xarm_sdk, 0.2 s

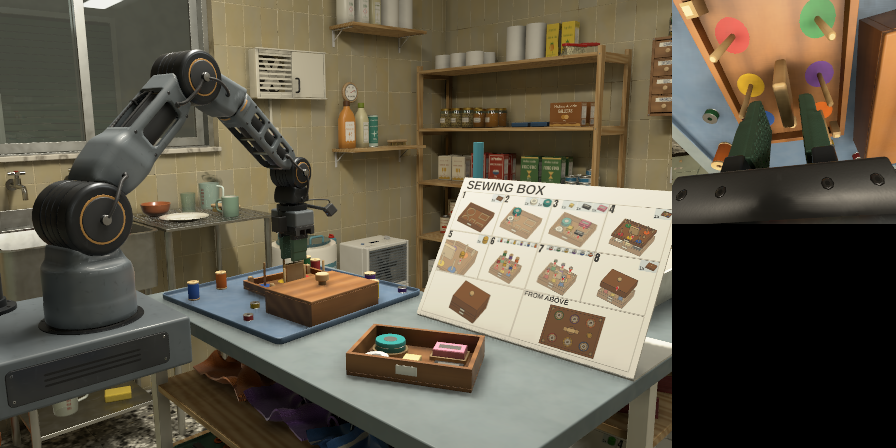R 549 111 88, 0 -1 -100, 0 -100 1, 28. Base. Camera -229 -947 381, 64 75 -17, 76 -65 -2
arm.set_servo_cartesian([548.9, 110.9, 88.1, 179.7, 0.1, -0.2])
arm.set_gripper_position(256)
base.move(0.0, 0.0, 0.0)

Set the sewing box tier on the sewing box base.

arm.set_servo_cartesian([549.0, 110.5, 64.3, 179.7, 0.1, -0.6])
base.move(0.2, 0.0, 0.0)
